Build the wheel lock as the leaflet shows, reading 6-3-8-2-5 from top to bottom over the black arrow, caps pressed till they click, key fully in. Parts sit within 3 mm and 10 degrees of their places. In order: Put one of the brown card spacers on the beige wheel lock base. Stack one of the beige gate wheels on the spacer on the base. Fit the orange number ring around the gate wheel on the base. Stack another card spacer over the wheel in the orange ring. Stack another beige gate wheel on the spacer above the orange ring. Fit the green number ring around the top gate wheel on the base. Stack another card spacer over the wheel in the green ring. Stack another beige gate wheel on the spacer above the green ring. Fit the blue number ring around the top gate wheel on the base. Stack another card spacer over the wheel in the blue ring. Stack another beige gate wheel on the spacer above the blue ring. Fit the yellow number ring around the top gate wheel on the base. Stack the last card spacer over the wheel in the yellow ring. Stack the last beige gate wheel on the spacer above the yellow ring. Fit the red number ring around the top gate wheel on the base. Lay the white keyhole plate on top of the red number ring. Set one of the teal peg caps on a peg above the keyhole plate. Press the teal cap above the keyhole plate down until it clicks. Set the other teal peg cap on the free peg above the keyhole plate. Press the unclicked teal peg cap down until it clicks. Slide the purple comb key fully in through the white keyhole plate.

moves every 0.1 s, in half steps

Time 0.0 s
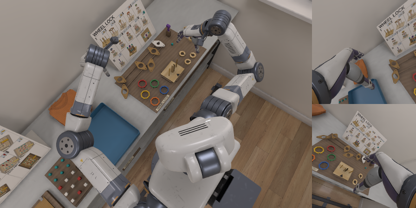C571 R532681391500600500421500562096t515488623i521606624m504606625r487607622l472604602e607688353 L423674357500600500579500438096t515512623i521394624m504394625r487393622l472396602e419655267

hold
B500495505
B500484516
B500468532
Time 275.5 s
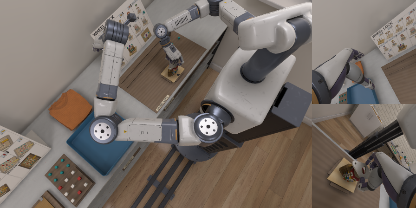C571 R518731397493598482582495442030t515517607i516579609m506545563r489543556l478541551e571665444 L442659368500600500581500441096t515512623i521394624m504394625r487393622l472396602e449647279

R500504500499500506500
R501504498499498506500
R501502498499498506500
hold
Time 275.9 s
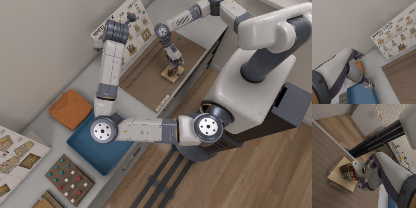C571 R517731397490598481582498443030t515517607i516579609m506545563r489543556l478541551e573665444 L442659368500600500581500441096t515512623i521394624m504394625r487393622l472396602e449647279

R500502500
hold
hold
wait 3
R500500500501502498500
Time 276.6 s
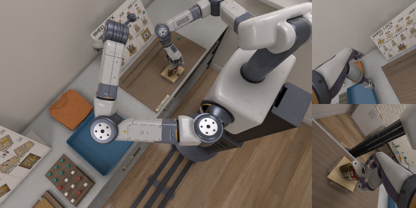C571 R517731397489598481582498443030t515517607i516579609m506545563r489543556l478541551e573666444 L442659368500600500581500441096t515512623i521394624m504394625r487393622l472396602e449647279

R499500502501504498500
R499500502502506496500
hold
Rt501505498i501493498
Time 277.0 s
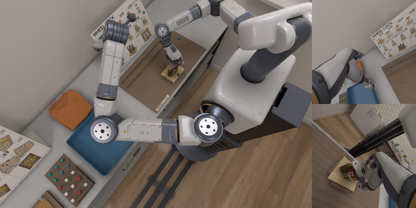C571 R517731397490598482581497441030t515517607i516579609m506545563r489543556l478541551e573666444 L442659368500600500581500441096t515512623i521394624m504394625r487393622l472396602e449647279

R500500500500502500500
hold
hold
hold
hold
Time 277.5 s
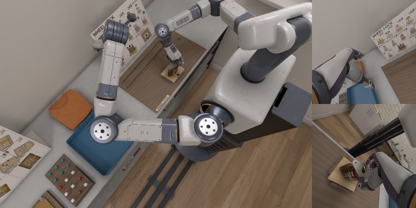C571 R517731397490598482580497440030t516518607i516580609m506545563r489543556l478541551e573666444 L442659368500600500581500441096t515512623i521394624m504394625r487393622l472396602e449647279

hold
R500494500
R497490501500502500500
R489486510500512500500
R476488520500528500500
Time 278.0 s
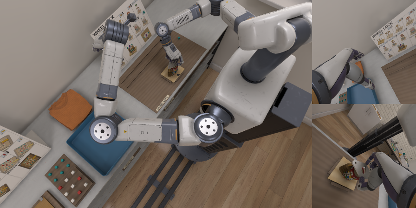C571 R516730398489598483577497437030t516518607i516580609m506545563r489543556l478541551e573665444 L442659368500600500581500441096t515512623i521394624m504394625r487393622l472396602e449647279

R453490536500552500500
R435496552500572500500e513496506
R418506566502592501500e517498506
R405520576502606501500e516506503
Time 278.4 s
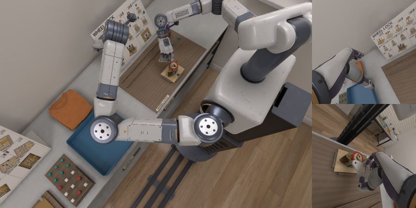C571 R503729408483598490539498408030t516518607i516580609m506545563r489543556l478541551e576665445 L442659368500600500581500441096t515512623i521394624m504394625r487393622l472396602e449647279

R400548578501612503500e510522498
R398576577501614503500e500536491
R404596573501606503500e489544484
R414602565501594503500e481546478
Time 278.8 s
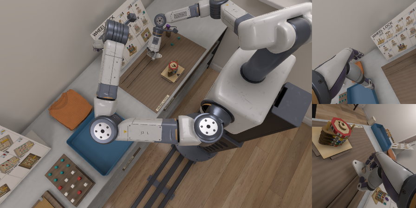C571 R485743423481598504470498405030t516518607i516580609m506545563r489543556l478541551e575670444 L442659368500600500581500441096t515512623i521394624m504394625r487393622l472396602e449647279

R436588550501572503500
R458566531503548503500
R477540516503526503500
R491524505
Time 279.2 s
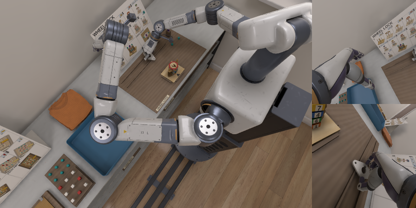C571 R477755429482598510443498418030t516518607i516580609m506545563r489543556l478541551e572677440 L442659368500600500581500441096t515512623i521394624m504394625r487393622l472396602e449647279

R497512501t498505498i501492498
R500508500
hold
hold
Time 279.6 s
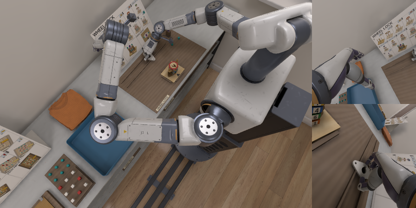C571 R477756429482598510443498418029t515518607i516580609m506545563r489543556l478541551e572678440 L442659368500600500581500441096t515512623i521394624m504394625r487393622l472396602e449647279

R501502498
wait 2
Rt500502499i501496499
R500500500t501500500i500499500
Rt500498501i500502504
Rt499495504i500503506
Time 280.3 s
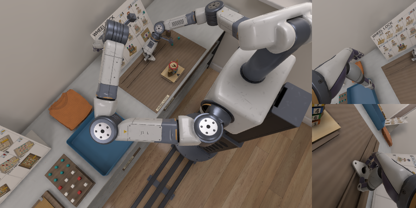C571 R477756429482598510443498418031t515517607i515581611m506545563r489543556l478541551e572678440 L442659368500600500581500441096t515512623i521394624m504394625r487393622l472396602e449647279

Rt498495505i499505508
hold
Rt500498503i499500500m500499504r500499504l501499503
Rt501498503i500498498m500499506
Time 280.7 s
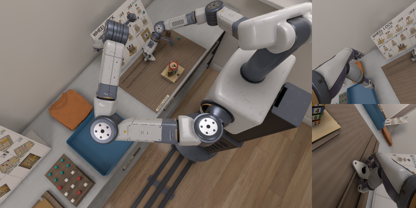C571 R477756429482598510443498418037t514512613i514584616m506544565r490542558l478541552e572678440 L442659368500600500581500441096t515512623i521394624m504394625r487393622l472396602e449647279

Rt501498502m500500506r501497504l501498506
Rm500500506r500499505
R500492500m500500505r500499505l500500503
R500482500m500499504r500500504l500500502
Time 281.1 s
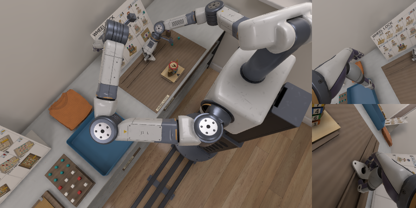C571 R477755429482598510443498418038t515510614i515583615m506544573r490540564l478539557e572677440 L442659368500600500581500441096t515512623i521394624m504394625r487393622l472396602e449647279

R500470500l500500502
R500466500m500500501r500500502
R500472500r500500501
R500484500
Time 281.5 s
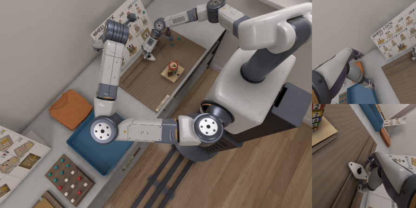C571 R477750429482598510443498418038t515510614i515583615m506544574r490540566l478539559e573675441 L442659368500600500581500441096t515512623i521394624m504394625r487393622l472396602e449647279

hold
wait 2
Ri500501501m500500501
R500500500t501496505i501507506m499501512r500499505l501499501
Rt503488509i503515510m498512533r499501524l502497513
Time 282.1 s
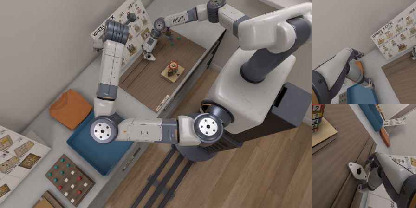C571 R477750429482598510443498418041t515509616i515586617m506543578r490540567l478539560e573674441 L442659368500600500581500441096t515512623i521394624m504394625r487393622l472396602e449647279

Rt500482508i504516508m498541546r497527550l499509538
Rt498484504i505511503m499554537r498558549l493541547
Rt500490500i504505500m500543516r499558528l491562529
Rt500496499i502504499m500526502r500540504l495553504
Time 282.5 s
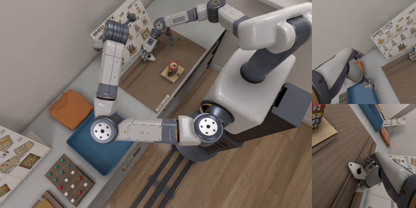C571 R477750429482598510443498418095t515489623i520603625m504594626r488589624l473576610e573674441 L442659368500600500581500441096t515512623i521394624m504394625r487393622l472396602e449647279

Rm500512499r500518498l499528492
Rt499499500l500510495
hold
R500498500497500497500t500516501i500490501m500489500r500489500l500490505
